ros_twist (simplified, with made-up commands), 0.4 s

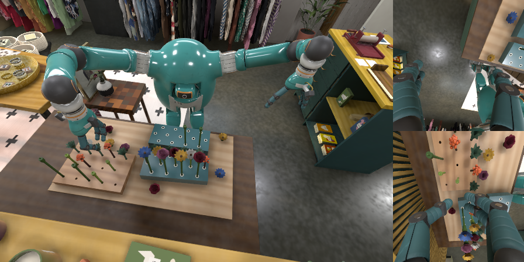R 550 -330 276, -1 1 -100, -97 23 1, 21, tips 0 -20 145, 12 19 146, -12 18 147. L 426 395 324, 0 0 -100, 0 -100 0, 126, tips 0 75 145, 12 -74 147, -12 -74 147. Base. Camera 933 -30 823, -61 8 -79, 7 100 5

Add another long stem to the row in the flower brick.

right_twist: {linear: {x: 0.086, y: -0.203, z: -0.028}, angular: {x: 0.00, y: 0.00, z: 0.00}}
right_gripper: {position: 0.021}
right_thumb: {thumb_x: 0.000, thumb_y: 0.000, thumb_z: 0.000}
right_index: {index_x: 0.000, index_y: 0.000, index_z: 0.000}
right_middle: {middle_x: 0.000, middle_y: 0.000, middle_z: 0.000}
left_twist: {linear: {x: 0.000, y: 0.000, z: 0.000}, angular: {x: 0.00, y: 0.00, z: 0.00}}
left_gripper: {position: 0.126}
left_thumb: {thumb_x: 0.000, thumb_y: 0.000, thumb_z: 0.000}
left_index: {index_x: 0.000, index_y: 0.000, index_z: 0.000}
left_middle: {middle_x: 0.000, middle_y: 0.000, middle_z: 0.000}
cmd_vel: {linear: {x: 0.000, y: 0.000}, angular: {z: 0.000}}
